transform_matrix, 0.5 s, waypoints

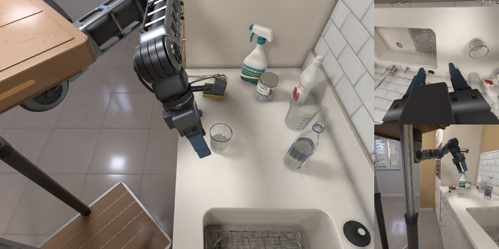R 516 -346 597, 11 -41 -90, 58 77 -28, 60. Camera 302 -538 1051, 40 45 -80, 72 -69 -3
matrix: -0.809 0.577 0.109 0.516 0.492 0.767 -0.412 -0.346 -0.321 -0.280 -0.905 0.597; gripper: 0.060

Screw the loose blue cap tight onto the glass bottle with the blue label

matrix: -0.970 -0.005 0.242 0.537 -0.119 0.881 -0.458 -0.352 -0.211 -0.473 -0.856 0.545
